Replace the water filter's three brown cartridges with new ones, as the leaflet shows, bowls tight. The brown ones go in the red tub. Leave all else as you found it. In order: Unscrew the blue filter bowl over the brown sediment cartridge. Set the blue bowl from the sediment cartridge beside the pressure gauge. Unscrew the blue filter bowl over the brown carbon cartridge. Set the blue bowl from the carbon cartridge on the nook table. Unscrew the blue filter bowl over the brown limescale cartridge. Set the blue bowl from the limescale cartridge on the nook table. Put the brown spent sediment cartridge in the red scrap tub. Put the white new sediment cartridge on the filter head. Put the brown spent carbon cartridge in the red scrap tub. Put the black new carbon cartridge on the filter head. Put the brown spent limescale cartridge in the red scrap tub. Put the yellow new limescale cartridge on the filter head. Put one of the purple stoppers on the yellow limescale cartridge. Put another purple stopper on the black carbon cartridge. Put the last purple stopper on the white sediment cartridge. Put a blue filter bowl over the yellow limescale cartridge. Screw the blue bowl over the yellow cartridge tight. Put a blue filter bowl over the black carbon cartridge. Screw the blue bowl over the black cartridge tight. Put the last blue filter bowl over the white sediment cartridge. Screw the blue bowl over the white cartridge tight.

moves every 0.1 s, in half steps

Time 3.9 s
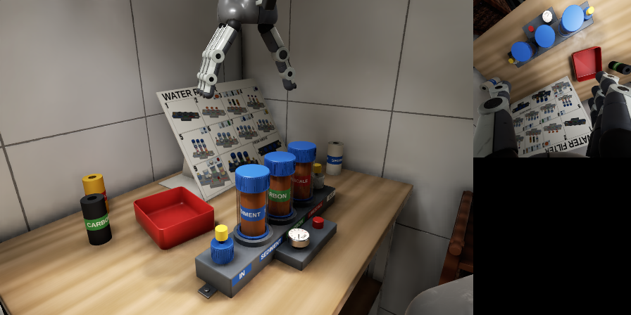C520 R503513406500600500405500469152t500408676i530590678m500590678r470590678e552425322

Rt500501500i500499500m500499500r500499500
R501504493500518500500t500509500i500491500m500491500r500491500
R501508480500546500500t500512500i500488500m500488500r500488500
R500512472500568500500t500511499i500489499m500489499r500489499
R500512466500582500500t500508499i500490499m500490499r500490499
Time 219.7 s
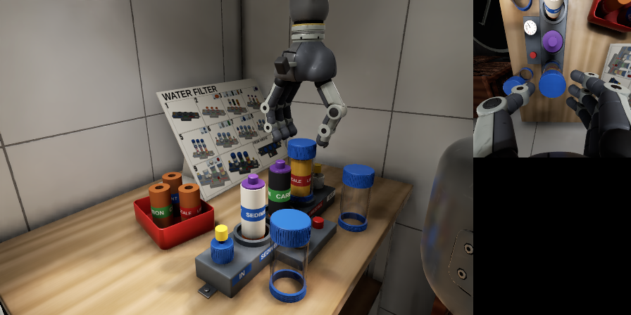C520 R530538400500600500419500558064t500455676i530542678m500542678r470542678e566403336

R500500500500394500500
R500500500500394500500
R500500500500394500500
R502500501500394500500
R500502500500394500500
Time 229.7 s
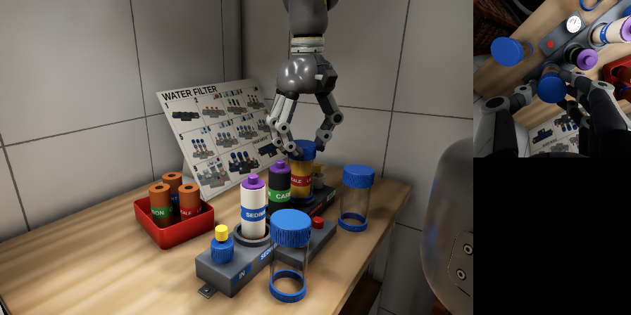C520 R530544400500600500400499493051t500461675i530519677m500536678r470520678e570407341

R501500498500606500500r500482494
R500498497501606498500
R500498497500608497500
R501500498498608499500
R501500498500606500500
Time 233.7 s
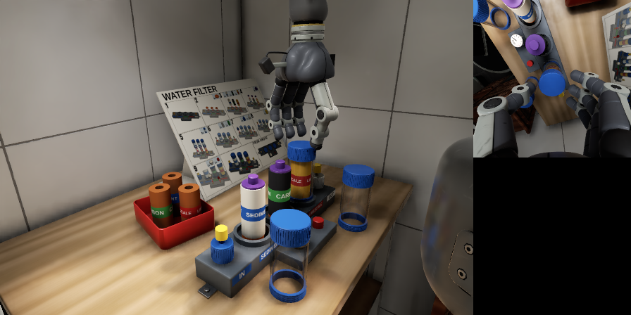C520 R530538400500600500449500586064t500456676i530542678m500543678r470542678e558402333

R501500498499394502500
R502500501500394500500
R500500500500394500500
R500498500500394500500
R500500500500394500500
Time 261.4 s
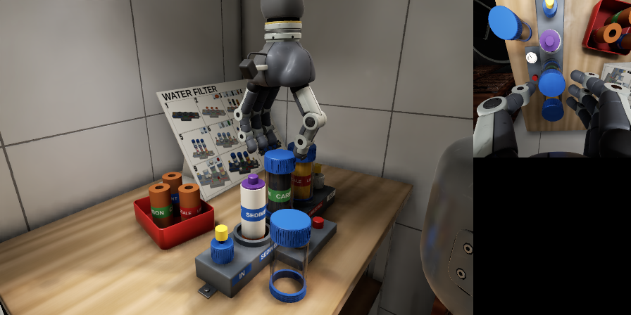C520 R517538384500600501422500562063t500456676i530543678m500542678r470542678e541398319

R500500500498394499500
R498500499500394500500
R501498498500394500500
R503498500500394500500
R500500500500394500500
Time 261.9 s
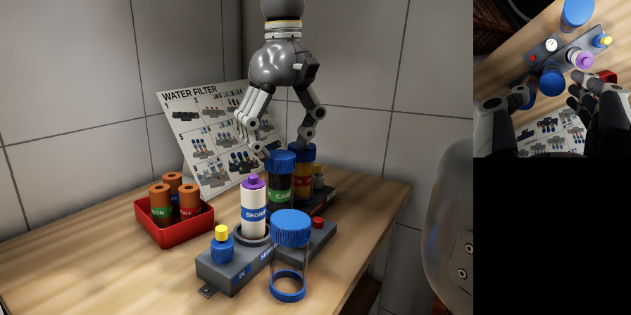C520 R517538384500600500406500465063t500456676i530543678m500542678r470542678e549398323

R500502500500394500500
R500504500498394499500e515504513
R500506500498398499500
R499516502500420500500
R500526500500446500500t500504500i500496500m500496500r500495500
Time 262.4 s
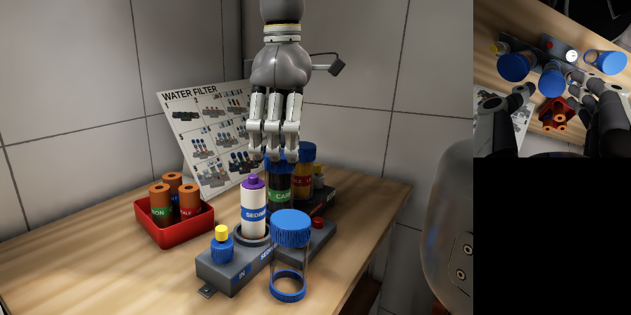C520 R517540384501600500474501403063t500456676i530543678m500542678r470542678e553399327

R500522500499472502500t500505500i500495500m500495500
R500512500500488500500m500495500r500495500
Rt500505500i500495500m500495500r500494500
Rt500505500i500495500m500494500r500494500
Rt500499500i500495500m500499500r500494500
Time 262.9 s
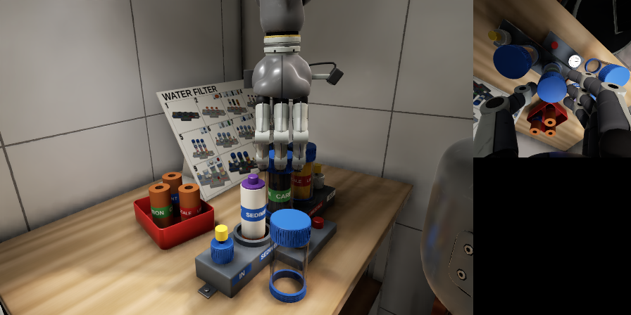C520 R517543384501600500488500401054t500460676i530536678m500537679r470535678e554401329

Rt500499500i500495500r500494499
Ri500495500r500494500
Ri500495500r500495500
Ri500495500r500495500
Ri500495500r500495500
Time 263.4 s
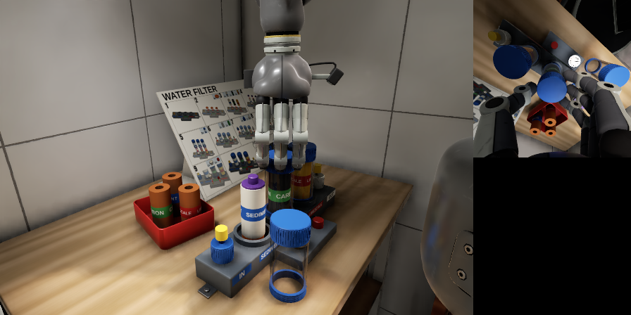C520 R517543384501600500488500401055t500459676i530529678m500538679r470527678e554401329

Ri500496500r500495500
Ri500496500r500495500
R500500500500504500500i500496500r500495500
R500502500500528500500i500496500r500500499
R500502500500556500500i500496500
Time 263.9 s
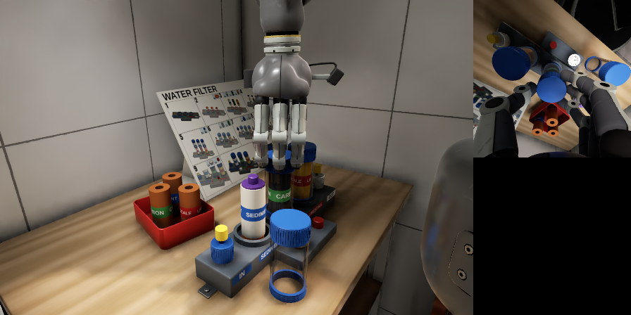C520 R517543384501600500479500402055t500459676i530523678m500538679r470522679e553400329

R502500501500582500500i500496500
R500500500502600501500t500512498i500496499m500493499r500492499
R500500500502606501500t500524494i500491497m500486497r500486497
R500500500500606500500t500534489i500486494m500481495r500481494e469500484
R500500500500606500500t500532489
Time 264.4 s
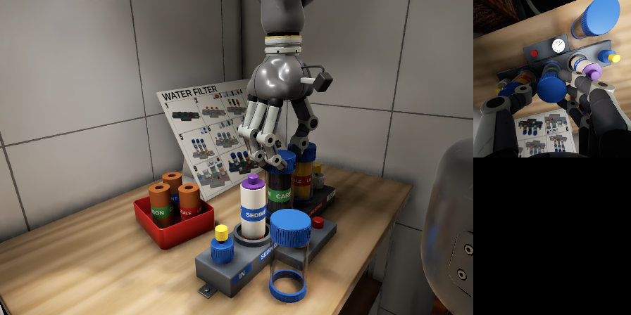C520 R517544384500600500409500458052t500461676i530520677m500537678r470521678e546400326

R500500500500608500500t500533489i500485495m500479495r500481494
R500500500500608500500
R500500500500606500500
R500500500500606500500r500482493
R500500500500608500500
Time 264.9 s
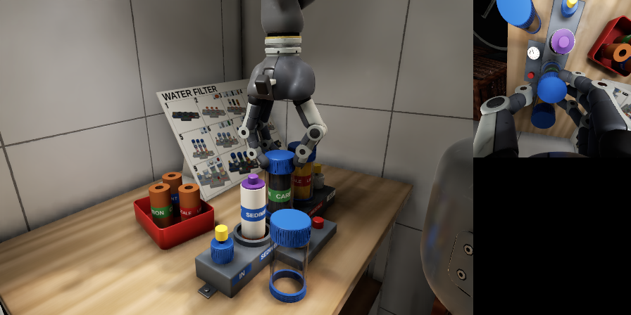C520 R517544384500600500418500557051t500462675i530519677m500536678r470520678e539401322

R500500500500608500500e463506482
R500500500500606500500
R501500498500606500500
R501500498500606500500
R501500498500608500500
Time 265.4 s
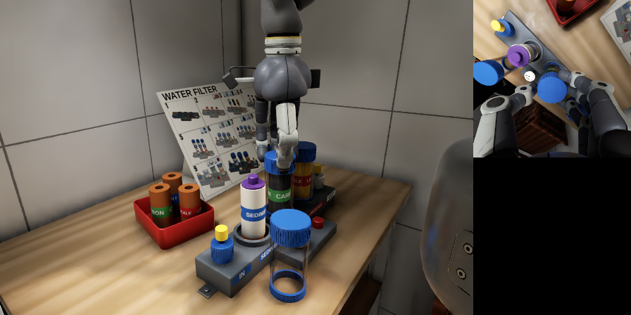C520 R517544384500600501507499600051t500462675i530519678m500536678r470520678e530402317

R501500498500608500500
R501500498500606500500
R501500498500606500500e457518480
R501500498500606500500
R501500498500608500500
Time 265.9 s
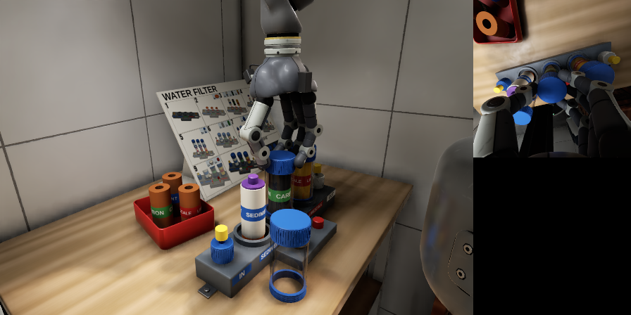C520 R517544384500600500590500544051t500462675i530519678m500536678r470520678e519407312

R501500498500608500500
R500500497500606500500
R500500497500606500500
R500500500500600500500t500525493i500489496m500485496r500486495
R498500499500564500500t500509498i500496499m500495499r500495499
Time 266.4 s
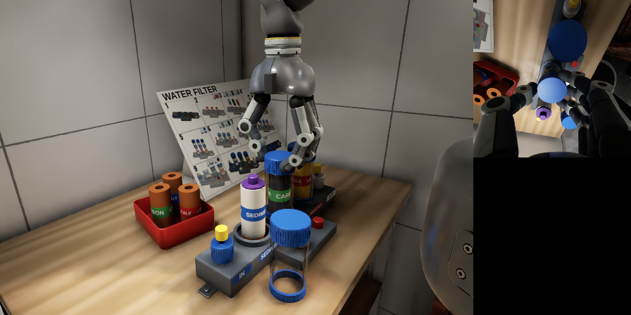C520 R517544384500600500585500447051t500462675i530519678m500536678r470520678e506415307

R498500499502524501500t500499500i500501500m500501500r500501500
Rt500498500i500502500m500502500r500502500
R498496499500498500500t500497500i500503500m500503500r500503500
R500482500500488500500t500496500i500504500m500504500r500504500e505492491
R500470500500472500500t500491500i500518500m500509500r500517499e517480488
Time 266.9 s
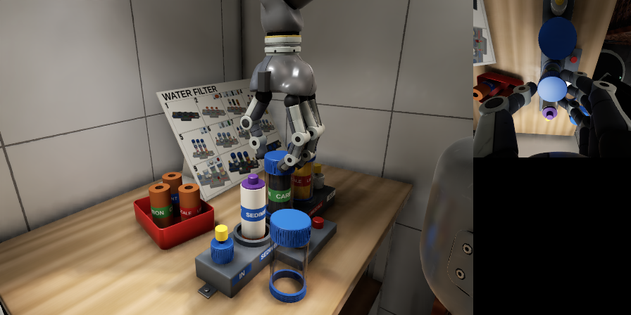C520 R517542384500600500580500441059t500458676i530524678m500540678r470524679e505415305

R501472498500440500500t500493500i500522499m500506500r500521499
R503484500498408499500t500498500i500517499m500501499r500517499
R502492501498396499500t500503500i500507500m500497500r500507500
R499496502500394500500
R500500500500394500500m500498500r500499500
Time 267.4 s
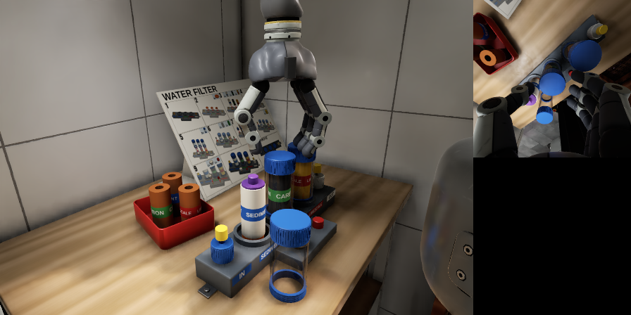C520 R516538384500600500598500519065t500455676i530543678m500543678r470543678e518406308

R501500498500394500500i500499500
R500500500500394500500r500499500
R500500500500394500500
R500500500500394500500
R500498500499394502500
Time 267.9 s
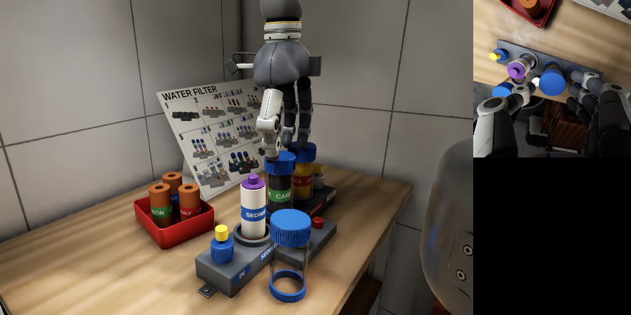C520 R517538384500600501533499594063t500456676i530543678m500542678r470542678e529401313

R500498500497394500500
R500500500500394500500e523494513
R500500500500394500500
R501500498500394500500
R502500501500396500500
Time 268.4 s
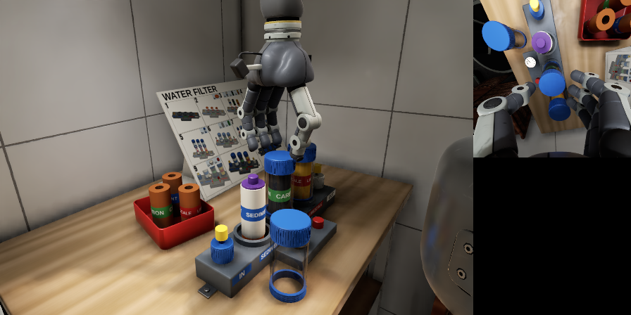C520 R517538384500600500436500577063t500456676i530543678m500542678r470542678e538399317

R500500500500396500500
R500500500498394499500
R500500500498394499500
R500500500500394500500
R500500500500394500500
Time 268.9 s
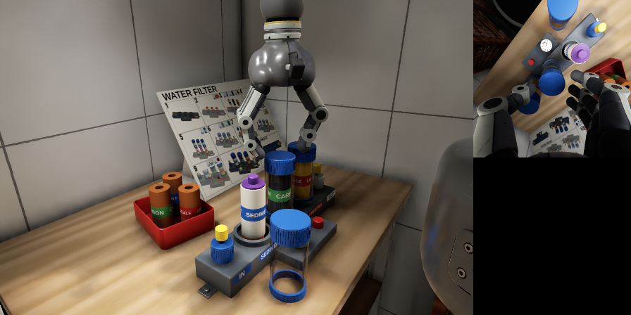C520 R517538384500600500401500485063t500456676i530543678m500542678r470542678e545398321

R500500500500394500500e519500508
R502500501500394500500
R500502500500394500500
R500506500498398499500
R500518500498420499500
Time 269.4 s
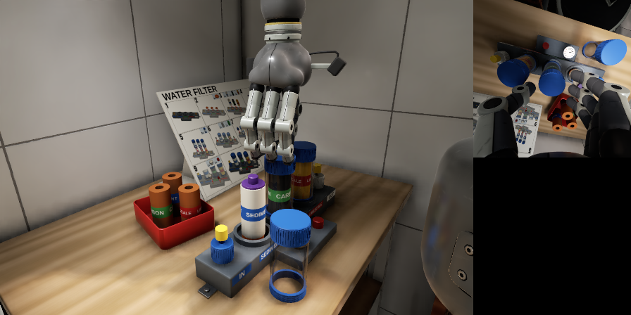C520 R517539384501600500461501408063t500456676i530543678m500542678r470542678e551399325

R500528500499446502500t500504500i500496500m500496500r500496500
R500524500499472502500t500505500i500495500m500495500r500495500
R500512500500490500500t500505500m500495500r500495500
Rt500505500i500495500m500495500r500495500
R501502498t500505500i500495500m500495500r500495500
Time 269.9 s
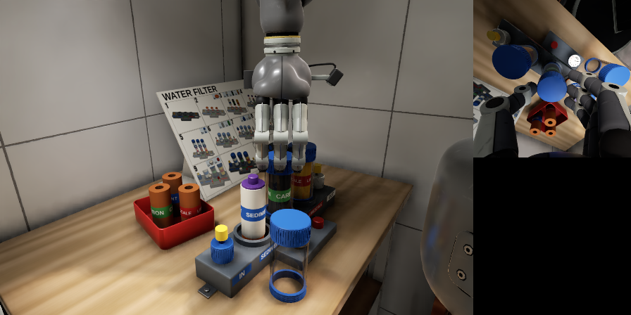C520 R516544384500600500487500401055t500460676i530538678m500538678r470537678e552401329

R501502498500500500500t500499500i500495500m500499500r500495500
Rt500499500i500495500r500495500
R500500500i500495500r500495500
Ri500495500r500495500
Ri500495500r500495500
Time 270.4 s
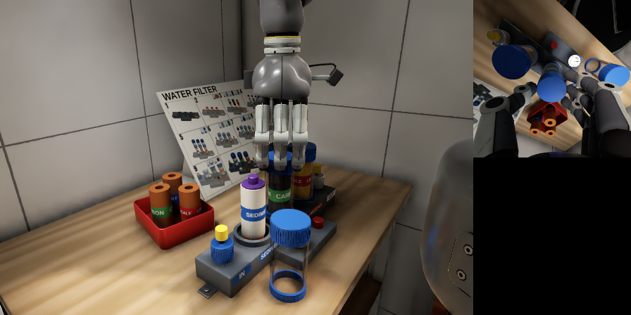C520 R517544384500600500488500401055t500459676i530530678m500537678r470530678e552401329

Ri500495500r500495500
Ri500495500r500495500
Ri500495500r500495500
R500500500502504501500i500496500r500495500
R500500500502528501500i500495500r500495500
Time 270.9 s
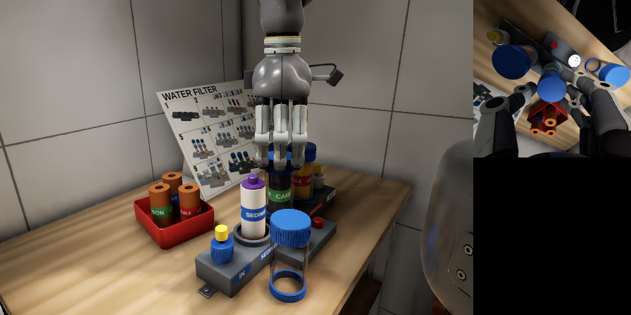C520 R517544384500600500486500401055t500459676i530523678m500537678r470523678e552400328

R500500500500554500500t500501500i500501500r500500499
R500502500500580500500t500513498i500496499m500493499r500494498
R502502501500596500500t500525493i500490496m500486497r500489496e470500486
R500500500500602500500t500533488i500484494m500482495r500483494
R500500500500604500500t500531489m500481495
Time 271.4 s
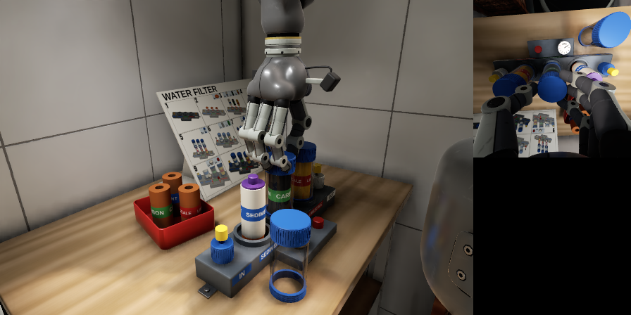C520 R517544384500600500421500439051t500462675i530521677m500537678r470521677e546400326

R501500498500604500500t500532489i500483494m500480495r500484494
R500500497500604500500
R498500499500604500500
R498500499500604500500
R498500499500604500500e463504482
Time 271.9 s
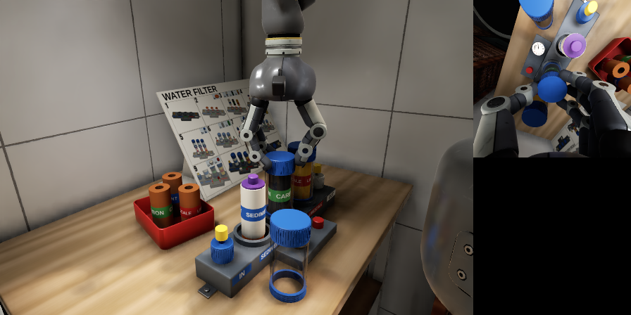C520 R517544384500600500406500535050t500463675i530521677m500536678r470520677e539401322

R498500499500604500500
R498500499500604500500
R498500499500602500500
R498500499500602500500
R500500500500600500500
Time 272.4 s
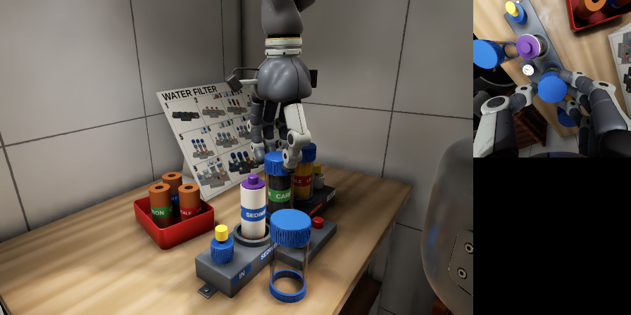C520 R517544384500600500479500598050t500463675i530521677m500536678r470520677e529403318

R500500500500574500500
R500498500500546500500
R500498500500534500500
R500498500500532500500
R500500500500532500500
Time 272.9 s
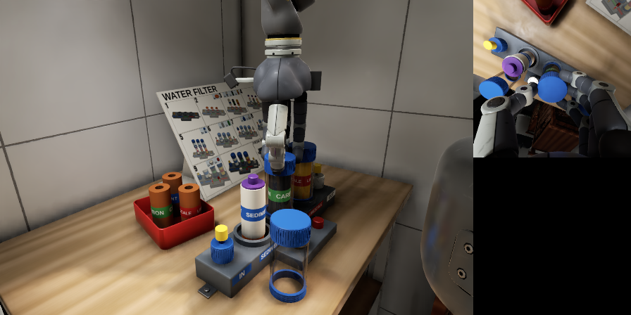C520 R517544384500600500529500596050t500463675i530521677m500536678r470520677e525404315

R500500500500534500500e479508491
R500498500500534500500
R500498500500532500500
R500498500500532500500
R500498500500532500500
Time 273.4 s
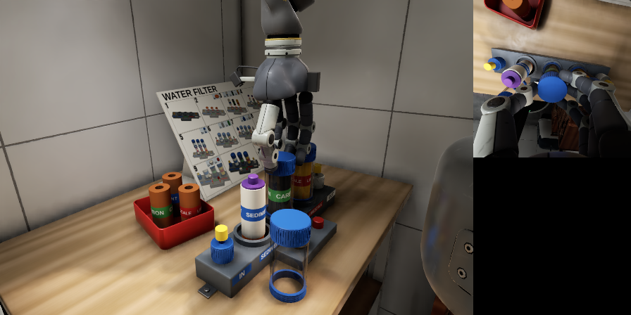C520 R517544384500600500558500582050t500463675i530521677m500536678r470520677e520406313

R500498500500534500500
R500498500500534500500
R500498500500534500500
R500498500500534500500
R500498500500534500500
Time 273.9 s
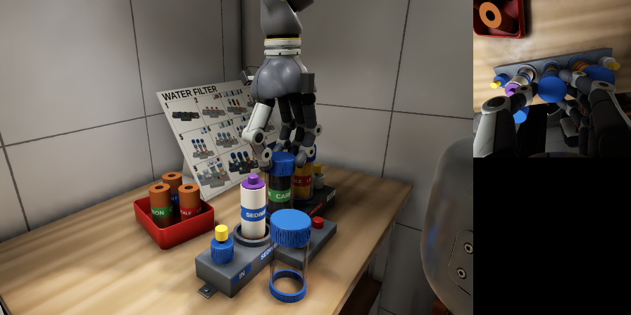C520 R517544384500600500581500559050t500463675i530521677m500537678r470520677e517408311

R500498500500534500500
R500498500500534500500
R500498500500534500500
R500498500500536500500
R500500500500498500500i500486495m500479495r500484495
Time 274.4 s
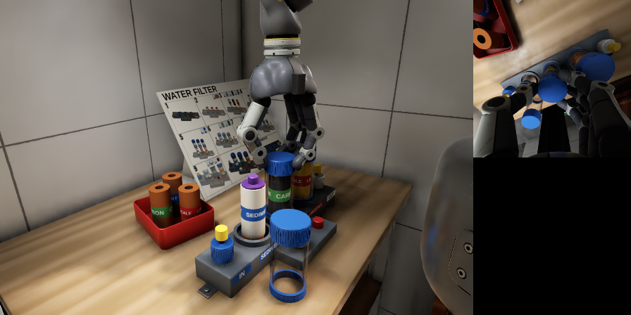C520 R516544384501600500594499533051t500463675i530519677m500537678r470521677e513410310

hold
hold
hold
hold
R501500498500510500500
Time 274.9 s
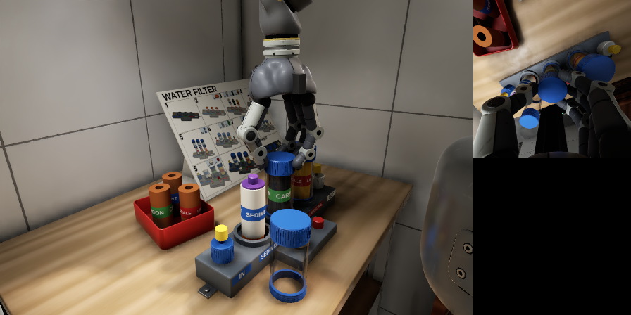C520 R516544384501600500592499539051t500463675i530520677m500537678r470520678e514409310

R501500498500520500500t500524493i500489496m500484496r500488496
R501500498500518500500t500508498i500497499m500494499r500495499
R501500498500512500500t500499500i500502500m500501500r500499500
Rt500498500i500503500m500502500r500501500
Rt500497500i500505500m500503500r500502499
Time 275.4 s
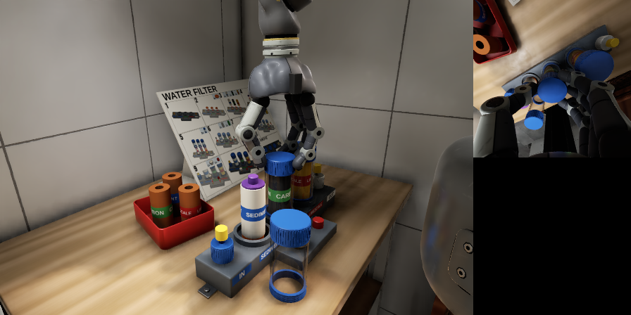C520 R516544384501600500596499529055t500460675i530520677m500539678r470523678e512410310

Rt500497500i500506500m500504500r500503499
Rt500488500i500520501m500511500r500518500
Ri500525501m500507500r500523500
Rt500494500i500529500m500503500r500518500
Rt500501501i500529500m500497500r500508500
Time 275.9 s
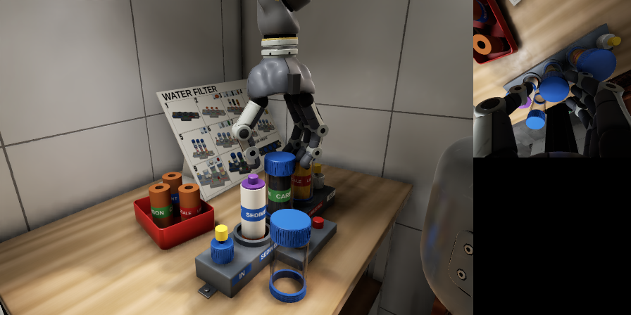C520 R516544383501600500596499528074t500450675i530533677m500547678r470543678e512410309

R507496504t500503500i500528499m500497500r500501500
R512472505499498502500i500527500
R512444505499488502500i500526500
R508422496499454502500t500501500i500521500
R501414480500418500500i500500501
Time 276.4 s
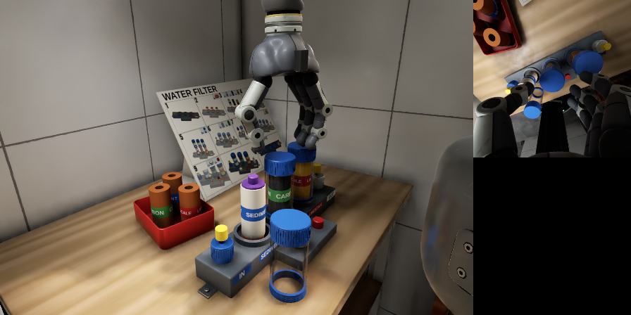C520 R517533383500600500590500544069t500453676i530561677m500545678r470545678e519403305

R499428463500398500500i500486501
R501452452498392499500i500483501
R501474446498392499500
R499490442498390499500
R499502442498390499500
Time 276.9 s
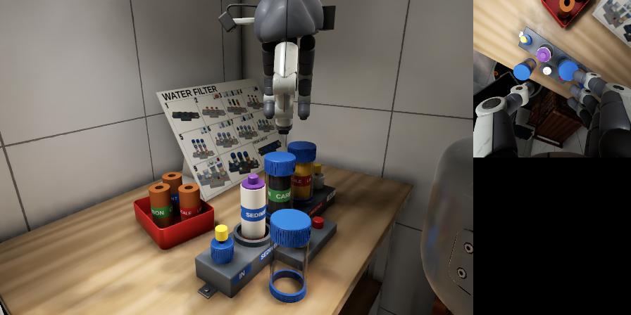C520 R517521370500600501508499600068t500453676i530546678m500545678r470545678e543391296

R499512445497392500500
R501522446497392500500i500499500
R499530448500390500500e512496492
R500540450500392500500
R500550453498394499500
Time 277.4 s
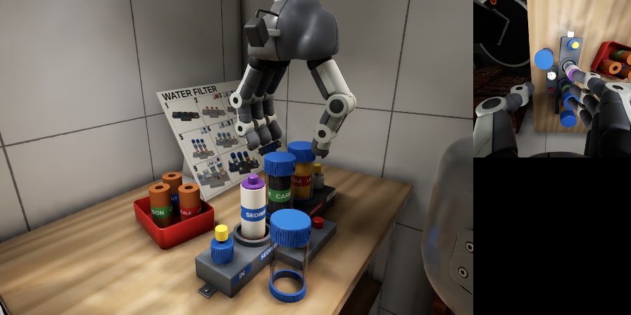C520 R516528355500600501417499556068t500453676i530545678m500545678r470545678e549388294

R502558460498400499500
R500562466499412502500
R500552474499436502500
R501540483500460500500
R500522490500480500500
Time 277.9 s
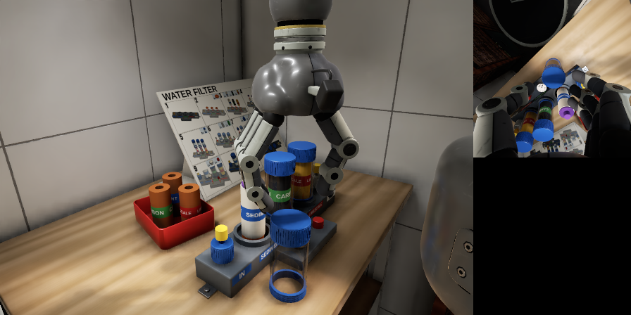C520 R516543346500600500401500487068t500453676i530545678m500545678r470545678e543391299

R500506497
hold
R500500500502500501500
hold
hold
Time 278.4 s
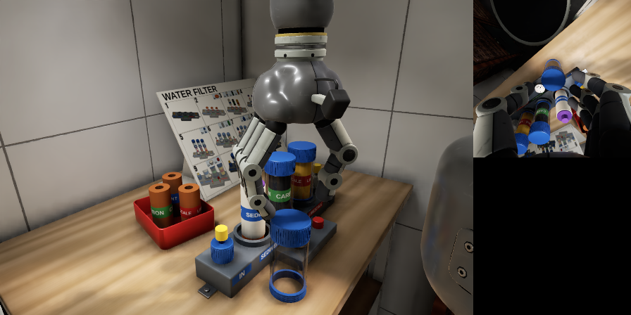C520 R516544346500600501401500484068t500453676i530545678m500545678r470545678e542391300

hold
R497516497
R494534495498500499500
R497542497
R500538500
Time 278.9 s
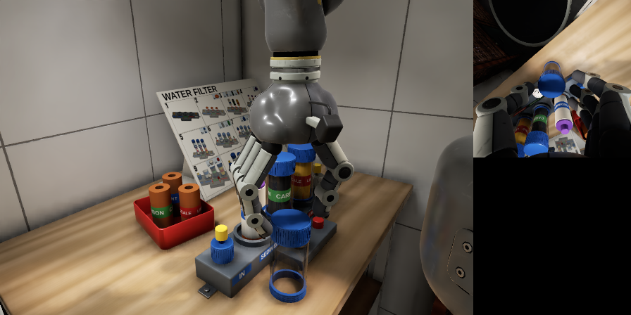C520 R515552345501600500401501484068t500453676i530545678m500545678r470545678e537394304

R500526500
R500516500t500504500i500496500m500496500r500496500
R500508500500498500500t500505500i500495500m500495500r500495500
R500502500499496502500i500495500m500495500r500495500
Rt500505500i500495500m500495500r500495500
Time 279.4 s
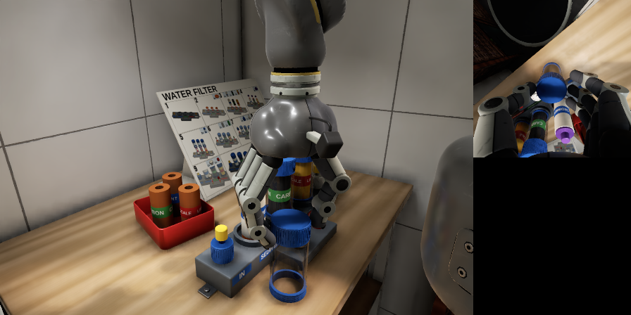C520 R515555345500600499402500482059t500457676i530540678m500540678r470540678e534396308

Rt500505500i500495500m500495500r500495500
Rt500505500i500495500m500495500r500495500
Rt500500501i500495500m500494500r500495500
Rt500499500i500495500m500499500r500495500
Ri500495500r500495500
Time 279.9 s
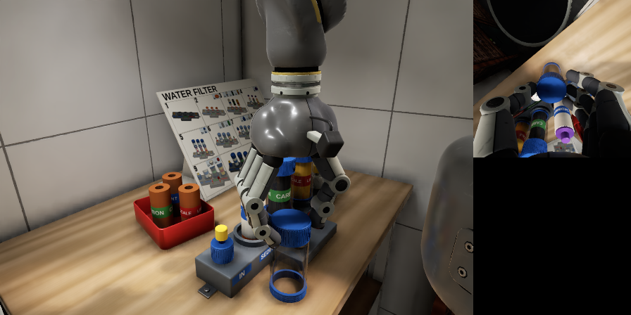C520 R515555345500600499402500482055t500459676i530533678m500537679r470533678e535396308

Ri500495500r500495500
Ri500495500r500495500
Ri500495500r500495500
Ri500495500r500495500
Ri500495500r500495500
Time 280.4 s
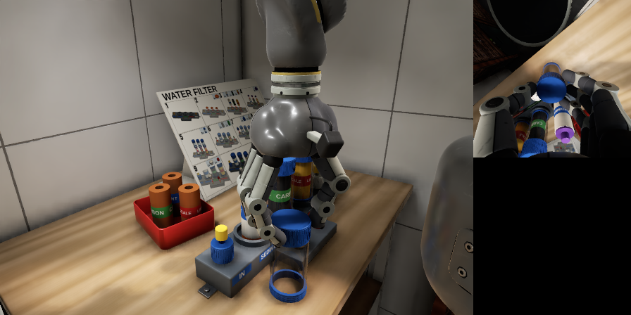C520 R515555345500600499402500482055t500458676i530526678m500537679r470526678e535396308

Ri500495500r500495500
Ri500495500r500495500
Ri500495500r500495500
Ri500495500r500501500
Ri500500499m500499500r500499500
